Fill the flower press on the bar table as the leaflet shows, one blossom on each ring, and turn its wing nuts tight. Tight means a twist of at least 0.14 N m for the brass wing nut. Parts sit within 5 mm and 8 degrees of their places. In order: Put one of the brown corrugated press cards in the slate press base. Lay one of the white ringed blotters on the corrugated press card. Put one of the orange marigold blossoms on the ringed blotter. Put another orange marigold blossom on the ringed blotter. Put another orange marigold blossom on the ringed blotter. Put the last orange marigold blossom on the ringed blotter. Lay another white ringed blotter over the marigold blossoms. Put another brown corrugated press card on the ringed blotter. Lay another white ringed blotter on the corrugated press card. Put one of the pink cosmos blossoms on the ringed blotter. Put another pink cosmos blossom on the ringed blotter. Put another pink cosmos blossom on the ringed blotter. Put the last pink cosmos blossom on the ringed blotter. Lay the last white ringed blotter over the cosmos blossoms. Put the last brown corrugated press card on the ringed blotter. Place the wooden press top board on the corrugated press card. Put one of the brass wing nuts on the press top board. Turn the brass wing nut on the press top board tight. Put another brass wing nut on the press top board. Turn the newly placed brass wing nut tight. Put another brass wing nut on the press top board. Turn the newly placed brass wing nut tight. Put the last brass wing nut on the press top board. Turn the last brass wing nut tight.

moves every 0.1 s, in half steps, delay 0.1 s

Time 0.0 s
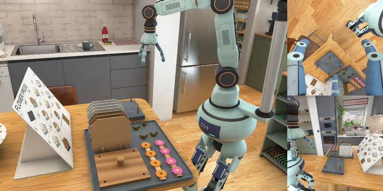C524 R509590576499600500561501421142t500418647i571541647m429541647e592512554

hold
B503501495
B511502482
B522503465
B531504451
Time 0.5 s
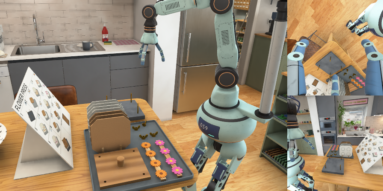C524 R508589578499600500557501418142t500418647i571541647m429541647e589512552

B539504440
B541504435
B541504435
B537504441
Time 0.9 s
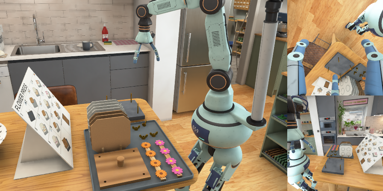C524 R500590585499600500540501408142t500418647i571541647m429541647e576511544

B530504451
B521503466
B510501484
hold
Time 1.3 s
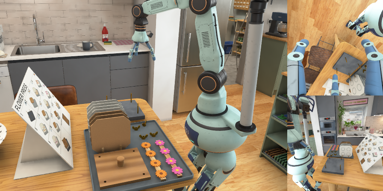C524 R496590590500600501530501404142t500418647i571541647m429541647e567512541

hold
hold
hold
hold
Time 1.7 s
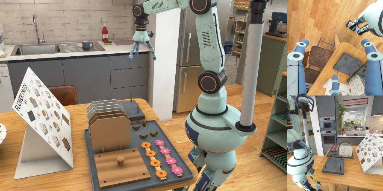C524 R497590590499600500530501405142t500418647i571541647m429541647e568512541

hold
hold
E504501
E523508
E551517
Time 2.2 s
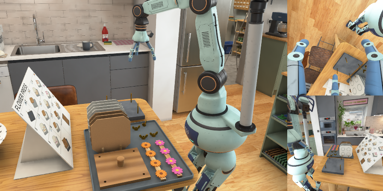C524 R497590590500600501530501405142t500418647i571541647m429541647e568512541

E572525
E575525
E555519
hold
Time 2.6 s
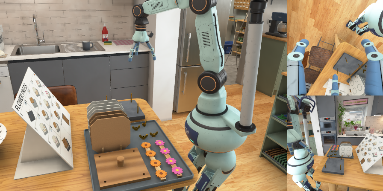C524 R497590590500600501530501405142t500418647i571541647m429541647e568512541

hold
hold
hold
hold
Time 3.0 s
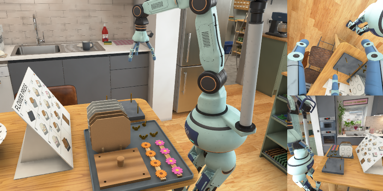C524 R497590590500600501530501405142t500418647i571541647m429541647e568512541

hold
R484500476500516500500t500503500i497498500m503498500
R468502448500536500500t500511500i491495500m509495500
R453502423500552500500t500505501i495497502m505497502
R444502407500564500500t500511503i485492504m515492504
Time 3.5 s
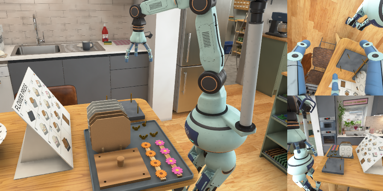C524 R492590583500600501512501401134t500425647i565537647m435537647e567512541

R438504395498572500500t500506499i494497499m506497499
R438504387498576500500t500508499i494497498m506497498
R439506381498578500500t500505498i498498497m502499497
R445506380500578502500t500506499i494496498m506496498
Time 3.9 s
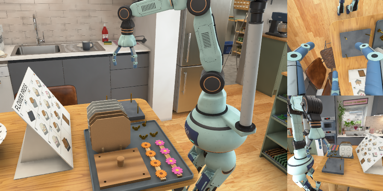C524 R477591556501600501451501413115t500434647i556533647m444533647e561513538

R452506378500578502500t500507500i491495500m509494500
R458508375498578502500t500508500i490494500m510494500
R465510372498580502500t500508500i490494500m510494500
R472510370498580502500t500507500i490494500m510494500
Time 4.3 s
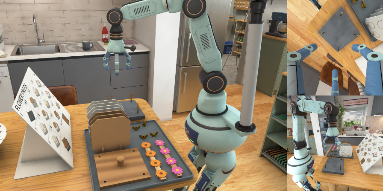C524 R469592532500600501414501449096t500442647i548527647m452527647e555515534

R480510369498578502500t500506500i491495500m509495500
R486510370498576500500t500507500i492496500m508496500
R494512370498576500500t500507500i491495500
R500514369500578502500t500511500i491495500m509495500
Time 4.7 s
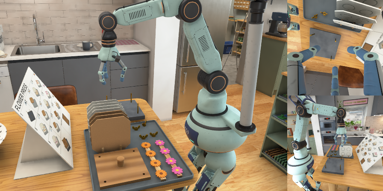C524 R464594504501600501400501505075t500450647i537522647m462522647e548519527

R509514367500580502500t500512500i491495500m510494500
R515514368498580502500t500512500i492495500m510494500
R519514369498578502500t500512500m510494500
R520514371500578500500t500513500i491495500m508495500
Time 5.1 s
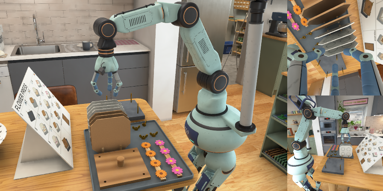C524 R467597471500600501425499567048t500465647i527515647m474515647e542525513

R522512384500570500500t500513500i490495500m506496500
R521512396498562502500t500511500i495497500m505497500
R516508422498550502500t500506500i495497500m505498500
R511506445498536500500t500505498i494496497m507496497
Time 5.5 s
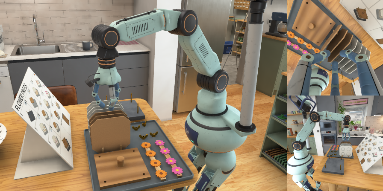C524 R471600449500600501463499593028t500479647i519511647m481511647e539532502

R506504471498518500500t500509496i486492494m513492494
Rt500501500i499500500m500499500
Rt500498501i503502502m497502502
hold
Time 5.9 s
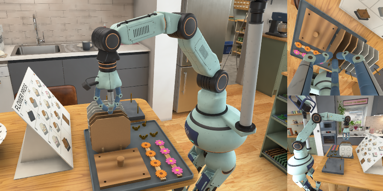C524 R472600445500600500471500596017t500482646i514508645m486508645e539533500

hold
hold
R502514498
R504528499
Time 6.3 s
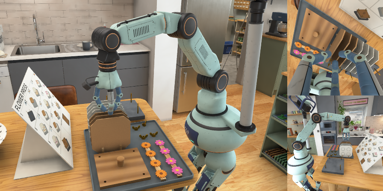C524 R472601445500600500471500596023t500480646i517510647m483510646e539533500

R502532498502498500500
R500530498t500504500i496497500m504498500
R500528498
R500524500t500504500i496497500
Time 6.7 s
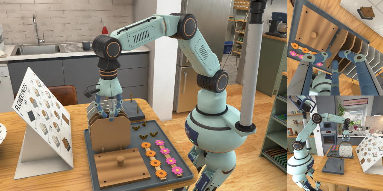C524 R472608444500600501470499595018t500483646i515508647m485509647e538534499

R500514502t500504500i495497500m504497500
Rt500504500i495498500m504497500
R502500500t500504500i495498500m504497500
Rt500504500i495497500m505497500
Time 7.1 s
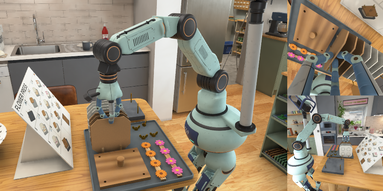C524 R473610445500600501470499595008t500487646i510506647m489506647e538534499

R500500500t500502500i495497500m505497500
Rt500499500i499499500m505497500
Rm506497499
Rt500506497i494496496m505497496
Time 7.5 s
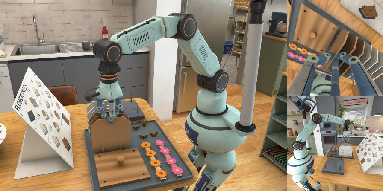C524 R473610445500600501470499595005t500487647i507505648m492505648e538534499

Rt500510496i488493493m510494493
Rt500513494i484491490m513492490
R500496500
R500478500
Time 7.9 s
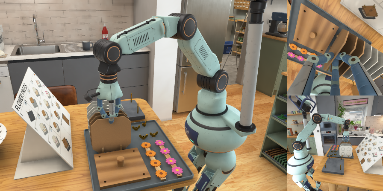C524 R473610445500600501470499595001t500489646i506504646m494504646e538534499

R500454502496500499500
R498430510485500495500
R497418524468500489500
R493412543444500482500
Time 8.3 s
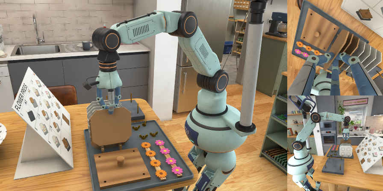C524 R472598446503600492470508595001t500489646i506504646m494504646e539532502

R492412558428500475500
R489414571420502473500
R489422583418502473500
R493442605425500476500
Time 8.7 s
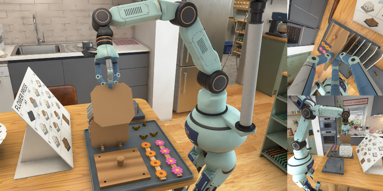C524 R471577460520576437478566572001t500489646i506504646m494504646e542523524

R495466624439500481500
R497494632454500484500
R500516637468500489500
R502530631479500492500
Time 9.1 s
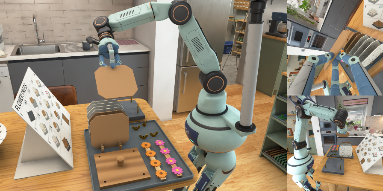C524 R471574487525546415486589544001t500489646i506504646m494504646e539523536

R504538631485500493500
R503548625489498496500
R501556623493498496500
R498568618
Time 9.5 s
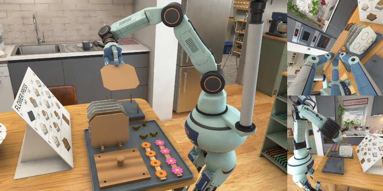C524 R472581512526538411488593536001t500489646i506504646m494504646e535527545

R498578610
R498582598504498499500
R498578581506500501500
R498564559506500501500
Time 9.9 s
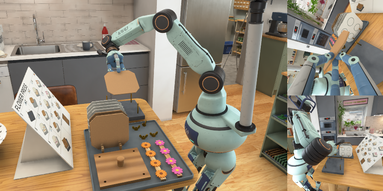C524 R471599537526539412489592537001t500489646i506504646m494504646e526537559

R498544538506498501500
R498524520
hold
hold
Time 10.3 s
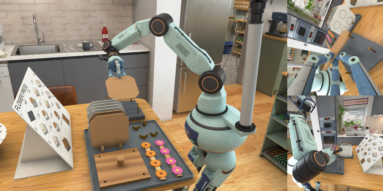C524 R471605542527541413488591539001t500489646i506504646m494504646e524541562

hold
hold
R500520500500500502500t500510495i488492492m511493492
R500542500499500504500m510494493
R500550500499500504500t500509496i489493493
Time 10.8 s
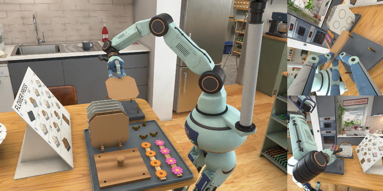C524 R471607542526541413487591539001t500489646i506504646m494504646e523541562

R500550502m509494494
R500548502i490493493
R500550500t500508496
R500546500i490493494
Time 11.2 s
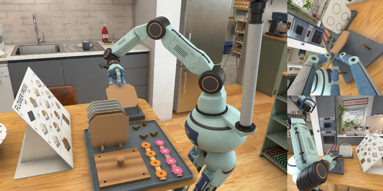C524 R471620542526541413486591539001t500489646i506504646m494504646e519547564

R500544502
R499542504
R499540506
R498540508i490494494
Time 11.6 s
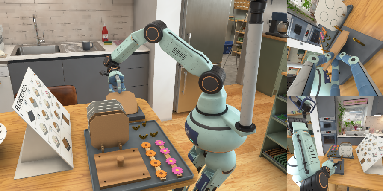C524 R471628543526541413486591539001t500489646i506504647m494504646e517551565

R498538508
R497536505m509494495
R497532505t500506498i493495496m507495496
R499518504t500502499i498498498m502498498
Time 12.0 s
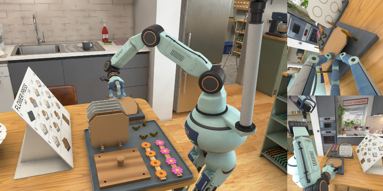C524 R470637544526541413486591538001t500489646i506505647m494505647e513557568

R500510500t500499500i501500500m499500500
Rt500497500i503501500m497502500
R500504500t500495500i504503500m495504500
R499504506t500495500i508505500m492506500
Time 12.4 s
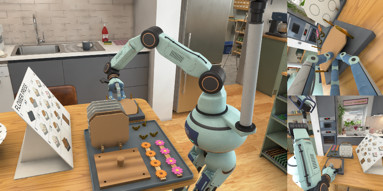C524 R470639545526541413486591539004t500486647i507504647m493503646e513558568

R497502514t500496500i509506500m491507501
R494502521i509507501m490508502
R491502525t500500499i507507501m492509503
R491500525t500503500i505507502m493510503
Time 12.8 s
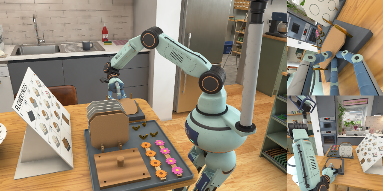C524 R470639547526541413486591539015t500481647i513505645m488503645e513559569

R494494519i503506501m496508502
R497484514i501505501
R498480508i499502501m499506502
R500484502i497497500m502499500
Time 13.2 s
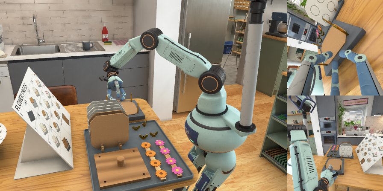C524 R468636551526541413486591539024t500484647i518512647m482512647e513559571

Ri496496500m504496500
Rm504495499
hold
R500498500t500496500i503501500m498500499
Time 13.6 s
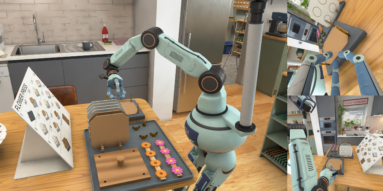C524 R468635551526541413486591539018t500484647i515509647m485510647e514559571

R500482500506500501500
R500464498515500505500
R501452494534498513500
R502444490549492520500
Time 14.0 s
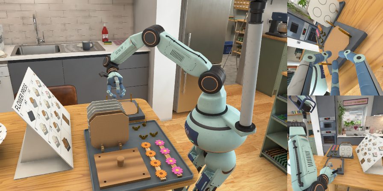C524 R468630551524549417483587547023t500480647i517510647m483510646e518549567

R502434488557476530500
R500428488557456538500
R499420485558440547500
R500418482557430549500
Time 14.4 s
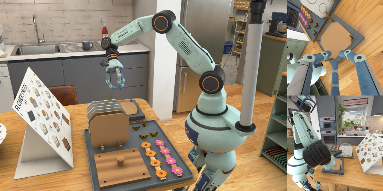C524 R468617550522584451451553569024t500480647i517510647m483510646e532530550

R502418480557426549500
R501424474552422545500
R499450447532412533500
R493478417513402517500
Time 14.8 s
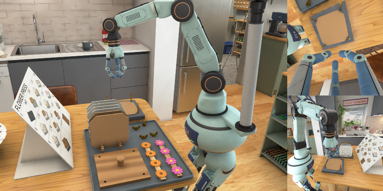C524 R468600545504600496407505537024t500480647i517510647m483510646e550517537

R488494401503396505500
R489500396500396500500
R491502394498398500500
R491502394498398500500
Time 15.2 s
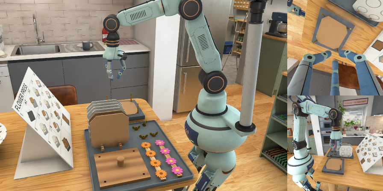C524 R466599527500600501405500469024t500480647i517510647m483510646e550518532

R490500392498394500500
R489502396498396500500
R490502400498402500500
R492500409498412500500
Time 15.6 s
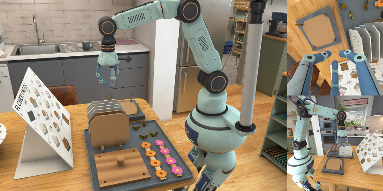C524 R463599500500600501463501407024t500480647i517510647m483510646e544522523

R494500421498422500500
R494500438498438500500
R496502452498452500500
R496500469498468500500
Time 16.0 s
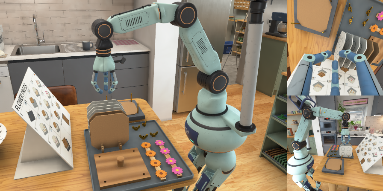C524 R462599486500600501513501401024t500480647i517510647m483510646e541525518

R497500483500484500500
hold
hold
hold
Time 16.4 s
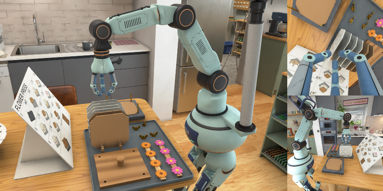C524 R461599481500600501527501404024t500480647i517510647m483510646e540526516

hold
R500516502498498500500
R500532502498496500500
R498538502
R500534500500498500500t500506500i495497500m504498500
